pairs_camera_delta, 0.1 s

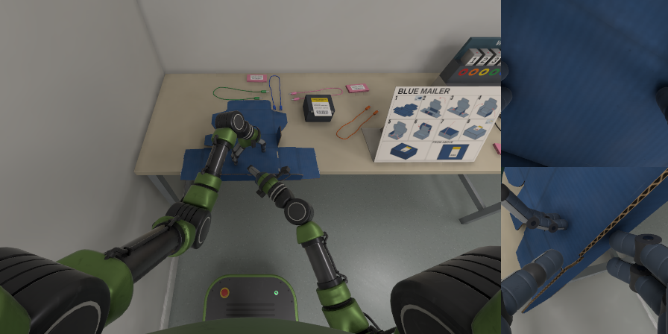R 19 31 801, -34 -22 91, 62 68 39, 35, tips 0 -26 146, 12 28 147, -12 25 147. L -5 -50 928, -1 54 84, 91 -36 23, 116, tips 0 67 145, 12 -66 146, -12 -66 146. Base. Head 0 58. Camera 1577, 0 -53 -85

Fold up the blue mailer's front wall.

R: position x=-11 y=-31 z=+14 rotation rx=-0.1 ry=+0.5 rz=+0.3 grip=-7 thumb thumb_x=+0 thumb_y=+1 thumb_z=+0 index index_x=+0 index_y=-15 index_z=-4 middle middle_x=+0 middle_y=-1 middle_z=+0 | L: position x=-2 y=+10 z=+11 rotation rx=-0.5 ry=+0.5 rz=+0.0 grip=-15 thumb thumb_x=+0 thumb_y=-10 thumb_z=+3 index index_x=+0 index_y=+15 index_z=+3 middle middle_x=+0 middle_y=+11 middle_z=+3 | base forward=+0 left=+0 turn_left=+0.0
